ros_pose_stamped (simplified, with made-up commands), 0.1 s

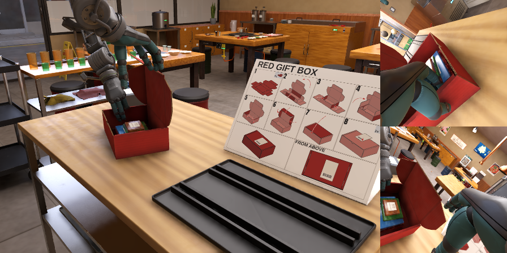R 12 -342 1084, 21 0 -98, 93 30 20, 96, tips 15 -12 123, 21 105 124, 4 106 125, -13 107 122. L 118 -41 864, 26 -8 -96, 35 94 2, 3, tips 15 -34 124, 24 -52 124, 7 -52 124, -10 -43 56. Base. Camera -430 -1030 1262, 62 69 -37, 74 -67 -1
right_pose: {position: {x: 0.0121, y: -0.3419, z: 1.0836}, orientation: {x: 0.586, y: 0.803, z: 0.064, w: 0.086}}
right_gripper: {position: 0.0960}
right_thumb: {thumb_x: 0.0149, thumb_y: -0.0120, thumb_z: 0.1230}
right_index: {index_x: 0.0211, index_y: 0.1055, index_z: 0.1243}
right_middle: {middle_x: 0.0038, middle_y: 0.1062, middle_z: 0.1253}
right_ring: {ring_x: -0.0126, ring_y: 0.1072, ring_z: 0.1216}
left_pose: {position: {x: 0.1179, y: -0.0414, z: 0.8639}, orientation: {x: 0.178, y: 0.974, z: -0.015, w: 0.136}}
left_gripper: {position: 0.0030}
left_thumb: {thumb_x: 0.0146, thumb_y: -0.0344, thumb_z: 0.1235}
left_index: {index_x: 0.0239, index_y: -0.0524, index_z: 0.1243}
left_middle: {middle_x: 0.0074, middle_y: -0.0524, middle_z: 0.1236}
left_ring: {ring_x: -0.0102, ring_y: -0.0433, ring_z: 0.0557}
base: {forward: 0.0000, left: 0.0000, turn_left: 0.000}

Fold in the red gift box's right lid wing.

right_pose: {position: {x: 0.0136, y: -0.3654, z: 1.0773}, orientation: {x: 0.541, y: 0.839, z: 0.020, w: 0.047}}
right_thumb: {thumb_x: 0.0150, thumb_y: -0.0121, thumb_z: 0.1233}
right_index: {index_x: 0.0210, index_y: 0.1054, index_z: 0.1239}
right_middle: {middle_x: 0.0038, middle_y: 0.1065, middle_z: 0.1258}
right_ring: {ring_x: -0.0125, ring_y: 0.1074, ring_z: 0.1216}
left_pose: {position: {x: 0.1183, y: -0.0378, z: 0.8539}, orientation: {x: 0.179, y: 0.974, z: -0.012, w: 0.136}}
left_gripper: {position: 0.0000}
left_thumb: {thumb_x: 0.0193, thumb_y: -0.0680, thumb_z: 0.1077}
left_index: {index_x: 0.0197, index_y: -0.0389, index_z: 0.1181}
left_middle: {middle_x: 0.0047, middle_y: -0.0384, middle_z: 0.1163}
left_ring: {ring_x: -0.0102, ring_y: -0.0434, ring_z: 0.0557}
